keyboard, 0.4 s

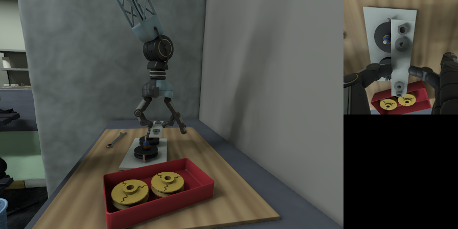R -50 178 603, 0 100 0, 100 0 2, 33, tips 0 -29 159, 30 102 174, 0 26 160, -30 97 176. Camera 299, 1 21 98, 100 -2 0

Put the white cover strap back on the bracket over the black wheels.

> a4 e1 x15
